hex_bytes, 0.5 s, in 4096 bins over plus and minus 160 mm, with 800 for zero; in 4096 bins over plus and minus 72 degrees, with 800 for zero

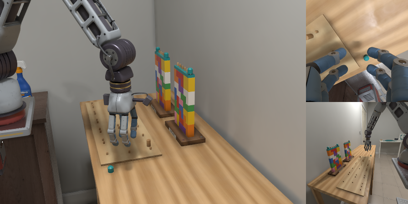R -101 443 895, 0 100 0, -24 1 -97, 37, tips 19 -26 147, 18 27 146, -18 26 147, -18 -26 147. Camera 1386, -1 35 94, 100 4 0

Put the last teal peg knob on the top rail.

6F89BB9907F980A9E9B56800800800800800800800800800800800800
